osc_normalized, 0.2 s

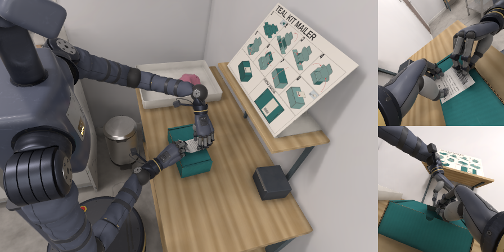R 471 60 101, 74 49 -47, 53 1 85, 0, tips 15 40 123, 23 50 125, 6 54 125, -10 42 56, -22 42 51. L 543 62 102, -4 -2 -100, -6 100 -1, 34, tips 15 -22 124, 21 -71 126, 4 -71 126, -12 -72 121, -27 -74 109. Base. Camera 258 -550 920, 24 64 -73, 96 -27 9

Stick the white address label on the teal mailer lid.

[0.000, 0.000, 0.000, 0.000, 0.000, 0.000, 1.00, 0.000, 0.000, 0.000, 0.000, 0.000, 0.000, 0.000, 0.000, 0.000, 0.000, 0.000, 0.000, 0.000, 0.000, 0.000, 0.002, -0.002, -0.073, 0.000, 0.000, 0.000, 0.29, 0.000, 0.000, 0.000, 0.000, 0.000, 0.000, 0.000, 0.000, 0.000, 0.000, 0.000, 0.000, 0.000, 0.000, 0.000, 0.000, 0.000, 0.000]
